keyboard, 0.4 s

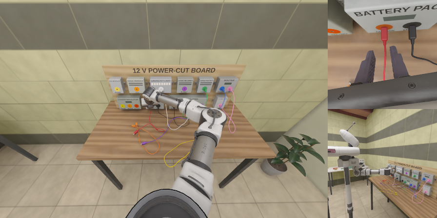R -105 529 651, -10 85 52, 98 1 18, 27. Base. Camera 1439, 0 65 76, 100 0 0

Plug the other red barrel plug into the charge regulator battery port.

> a1 r7 s21 q16
